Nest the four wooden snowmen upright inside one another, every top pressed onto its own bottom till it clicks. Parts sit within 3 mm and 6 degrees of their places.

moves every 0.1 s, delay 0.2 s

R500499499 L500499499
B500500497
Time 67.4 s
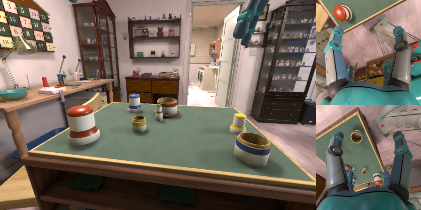C517 R541492304500600500402500481126t500427623i572500623m500572623r428500623e611451290 L462472305500600500598500519126t500573623i573500623m500427623r427500623e404434264 E489517

B500500490
B500500479
L501498498 B501500468
R502498498 L502498498 B501498459
B501497451
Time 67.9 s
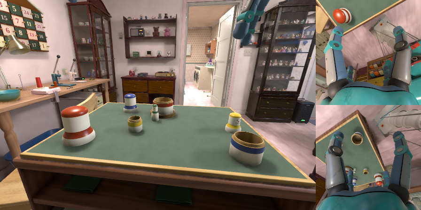C517 R541492304500600500402500481126t500427623i572500623m500572623r428500623e610451292 L462472305500600500598500519126t500573623i573500623m500427623r427500623e403434263 E489517

B501496443
R501499500 L501499500 B501494436
R501499499 B501492432
B502490429
B502487427
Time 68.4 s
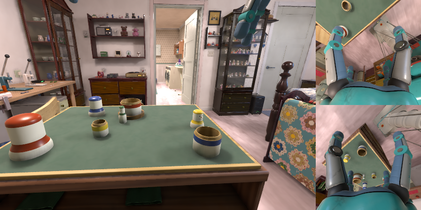C517 R542492304500600500402500481126t500427623i572500623m500572623r428500623e611451290 L463472305500600500598500519126t500573623i573500623m500427623r427500623e404434265 E489517

B501485427
R500499500 L500499500 B500483426
B501480426
B501477426
B502474430
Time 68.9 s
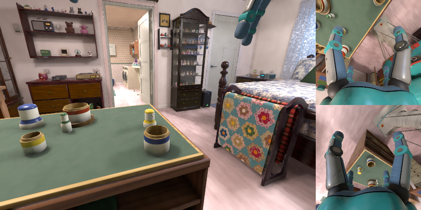C517 R542492304500600500402500481126t500427623i572500623m500572623r428500623e612451290 L463472305500600500598500519126t500573623i573500623m500427623r427500623e404434265 E489517

L500499501 B502472433
B504470438
B505467444
B506466454
L500499501 B506464473
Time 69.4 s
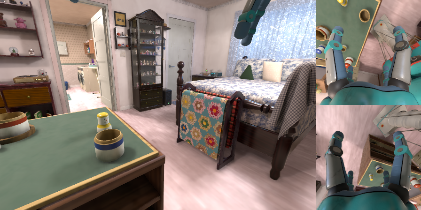C517 R542492304500600500402500481126t500427623i572500623m500572623r428500623e612451290 L463472305500600500598500519126t500573623i573500623m500427623r427500623e405434265 E489517

L497499499 B505463481
B504461490
B503461496
hold
R500498499
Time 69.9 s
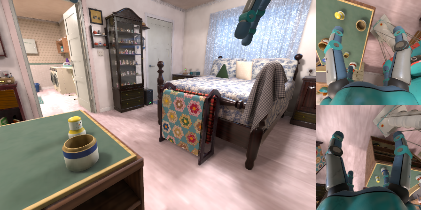C517 R542492304500600500402500481126t500427623i572500623m500572623r428500623e611451290 L463472305500600500598500519126t500573623i573500623m500427623r427500623e404434265 E489517

hold
R500499500
R500499499
hold
hold
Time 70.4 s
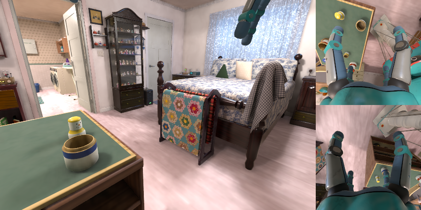C517 R542492304500600500402500481126t500427623i572500623m500572623r428500623e611451290 L463472305500600500598500519126t500573623i573500623m500427623r427500623e404434264 E489517

hold
hold
B500500500
E510500
E533500
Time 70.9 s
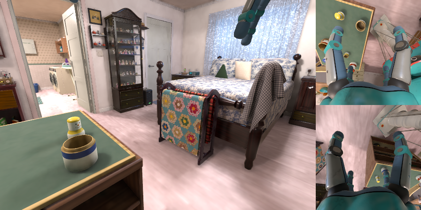C517 R542492304500600500402500481126t500427623i572500623m500572623r428500623e611451290 L463472305500600500598500519126t500573623i573500623m500427623r427500623e404434264 E489517

R499499499 L499498499 E566500
R497499501500499500500 L497499500500499500500 E599500
E625500
L500498497 E642500
R501498497 L501498497 E645500
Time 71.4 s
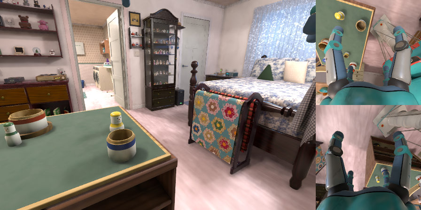C517 R570492278500600500403500524126t500427623i572500623m500572623r428500623e627451235 L499472312500600500597500476126t500573623i573500623m500427623r427500623e429434300 E514517

R501499498500501500500 L501499499500501500500 E637500
L501499500 E617500
R500499499 E586500
E551500
hold
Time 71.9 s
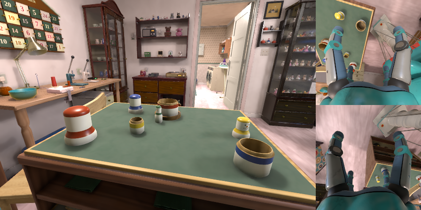C517 R587492226500600500435500576126t500427623i572500623m500572623r428500623e609451158 L549472295500600500565500424126t500573623i573500623m500427623r427500623e485434325 E549517

L499499499
hold
hold
hold
hold
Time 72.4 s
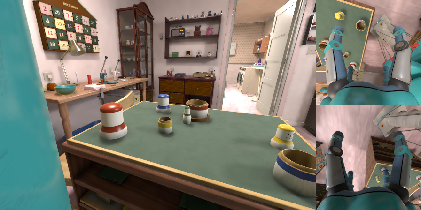C517 R587492218500600500442500581126t500427623i572500623m500572623r428500623e603451149 L554472290500600500558500419126t500573623i573500623m500427623r427500623e493434326 E554517

L497497505500501500500t500495500i495500500m500505500r505500500
L494497513500503500500t500488500i488500500m500512500r512500500
L488508526500505500500t500488500i488500500m500512500r512500500
L483521537500507500500t500490500i489500500m500511500r511500500
L482529543500508500500t500494500i489500500m500511500r511500500
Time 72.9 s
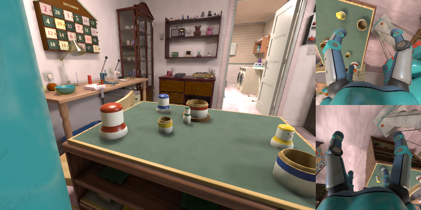C517 R587492218500600500442500581126t500427623i572500623m500572623r428500623e603451149 L552473296500600500555500416111t500562623i562500624m500438624r438500624e490435330 E554517

L482532542500508500500t500495500i489500500m500511500r511500500
L482532541500508500500t500495500i489500500m500511500r511500500
L482532540500508500500t500494500i489500500m500511500r511500500
L482532540500508500500t500493500i489500500m500511500r511500500e473518518
L483533541500508500500t500492500i488500500m500512500r512500500e473516515
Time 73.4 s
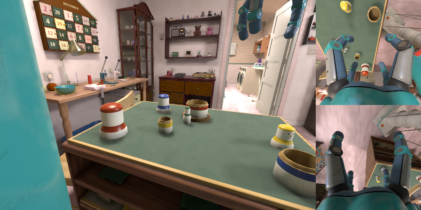C517 R587492218500600500442500581126t500427623i572500623m500572623r428500623e603451149 L543491319500600500542500409087t500553624i547500624m500453624r453500623e475447345 E554517

R499499499 L483533541500508500500t500491500i488500500m500512500r512500500
L483532540500508500500t500491500i488500500m500512500r512500500
L483532541500508499500t500489500i488500500m500512500r512500500
L483533541501508499500t500488500i494500500m500506500r506500500
L483533540501508500500t500487499i494500499m500506499r506500499
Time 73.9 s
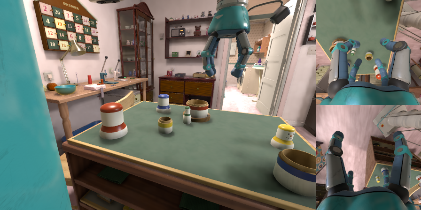C517 R587492218500600500442500581126t500427623i572500623m500572623r428500623e603451149 L534509341500600499528500404057t500540624i530500624m500470624r470500624e462456351 E554517

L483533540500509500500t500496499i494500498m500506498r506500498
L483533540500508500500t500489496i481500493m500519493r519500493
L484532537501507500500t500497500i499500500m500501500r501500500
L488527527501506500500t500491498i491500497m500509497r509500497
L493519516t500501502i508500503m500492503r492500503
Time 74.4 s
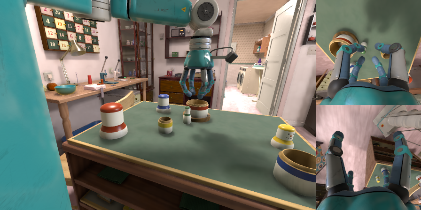C517 R587492218500600500442500581126t500427623i572500623m500572623r428500623e603451149 L524530365500600500512500401029t500525622i518500621m500482621r482500621e453465354 E554517

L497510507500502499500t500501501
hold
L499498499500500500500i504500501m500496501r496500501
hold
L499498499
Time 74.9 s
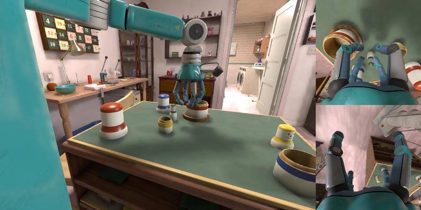C517 R587492218500600500442500581126t500427623i572500623m500572623r428500623e603451149 L523534368500600500509500400035t500525623i524500623m500476623r476500623e452468355 E554517

L495498503
L488498507
L480498510
L476498513
L478499512
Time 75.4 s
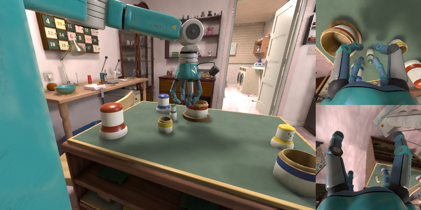C517 R587492218500600500442500581126t500427623i572500623m500572623r428500623e603451149 L517534371500600500510500400036t500525623i524500623m500476623r476500623e448468355 E554517

L484499509e489496499
L492498504e495495499
hold
hold
hold
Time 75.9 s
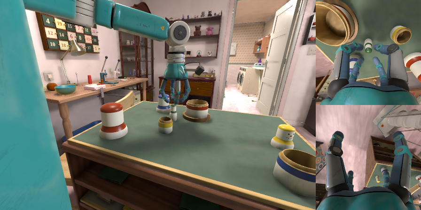C517 R587492218500600500442500581126t500427623i572500623m500572623r428500623e603451149 L512534374500600500509500400036t500525623i524500623m500476623r476500623e443466354 E554517

hold
hold
hold
L499498499
hold
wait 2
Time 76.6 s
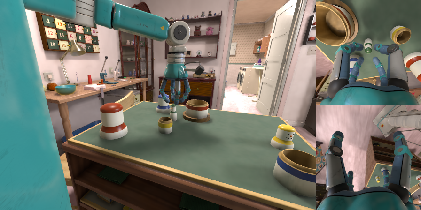C517 R587492218500600500442500581126t500427623i572500623m500572623r428500623e603451149 L512533374500600500509500400036t500525623i524500623m500476623r476500623e443466354 E554517

L498502500
L498507500
L498512500
L499514500t500497500i496500500m500504500r504500500
L499510500t500496500m500505500
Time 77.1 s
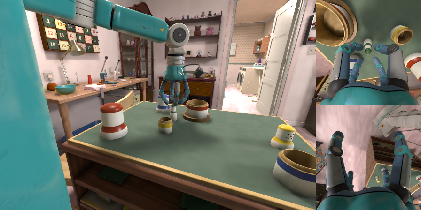C517 R587492218500600500442500581126t500427623i572500623m500572623r428500623e603451149 L511537374500600500509500400036t500525623i524500623m500476623r476500623e443467354 E554517

L499504499t500496500i495500500r505500500
L500500499t500496500i495500500m500505500r505500500
Lt500496500i495500500m500505500r505500500
Lt500496500i495500500m500505500r505500500
L499499500t500496500i495500500m500505500r505500500
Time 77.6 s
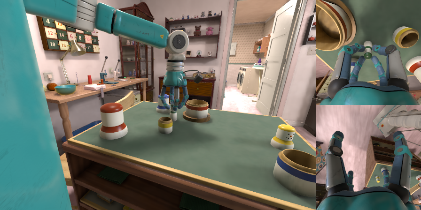C517 R587492218500600500442500581126t500427623i572500623m500572623r428500623e603451149 L511540374500600500510500400024t500519623i518500623m500482623r482500623e443469355 E554517

Lt500496500i495500500m500505500r505500500
Lt500496500i495500500m500505500r505500500
Lt500499500i498500499m500502499r502500499
L499498499t500495497i491500495m500509495r510500495
L500493499t500490494i484500490m500516490r517500490
